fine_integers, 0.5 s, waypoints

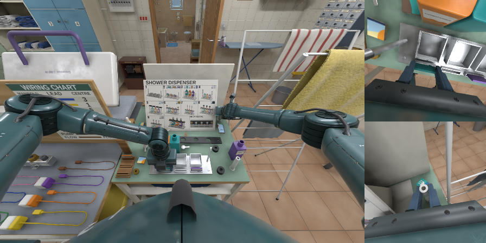R 715 -254 76, 76 -10 -64, -14 -99 0, 16. L 362 78 37, -1 1 -100, 0 -100 -1, 49. Base. Head 0 44. Camera 112 0 564, 72 0 -69, 0 -100 0
71514,-25363,7591,27896,-1942,13049,1645,36197,7793,3688,-31356,-49,138,4917,0,0,0,-22,7604

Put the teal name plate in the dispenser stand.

71520,-25371,7580,27894,-1944,13049,1163,36207,7896,3487,-31357,-64,114,6409,-24,-9,1,-29,7602
